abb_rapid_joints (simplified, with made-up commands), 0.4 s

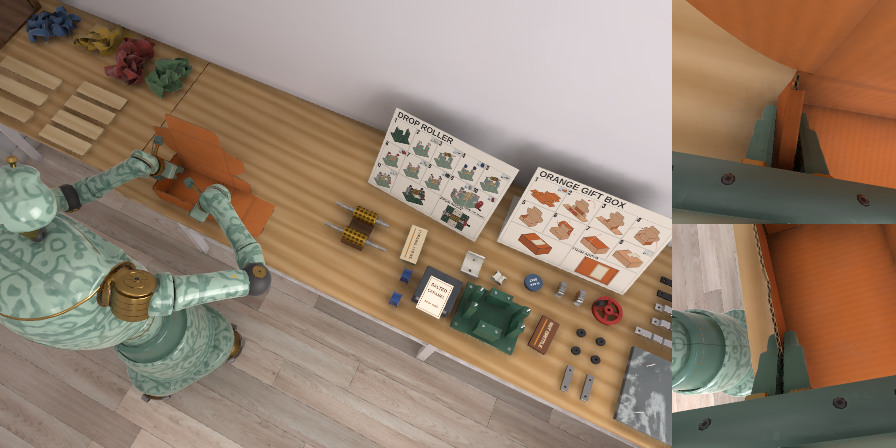R joints 57 42 -72 110 102 -73 -16, 397 -62 55, -6 58 -81, 100 7 -2, 3. L joints 31 14 -41 105 46 -116 84, 499 108 27, 48 2 -88, 5 -100 1, 17. Torso joints 363. Base. Camera 37 -837 1527, 34 21 -92, 50 -87 -2
T_ROB_R: MoveAbsJ [57.0,41.6,-71.5,109.7,101.7,-72.6,-15.7], v10, fine, tool0;
T_ROB_R: g_MoveTo 2.9;
T_ROB_L: MoveAbsJ [31.1,13.8,-40.9,105.3,46.0,-115.7,83.9], v10, fine, tool0;
T_ROB_L: g_MoveTo 16.6;
Set_torso [362.7];
Set_base [0.0,0.0,0.0];

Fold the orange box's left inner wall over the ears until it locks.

T_ROB_R: MoveAbsJ [57.2,40.6,-72.0,108.2,101.7,-73.3,-16.9], v20, fine, tool0;
T_ROB_R: g_MoveTo 0.0;
T_ROB_L: MoveAbsJ [29.6,12.3,-40.3,108.1,43.7,-121.3,88.1], v30, fine, tool0;
T_ROB_L: g_MoveTo 23.6;
Set_torso [361.8];
Set_base [0.1,-0.1,0.0];
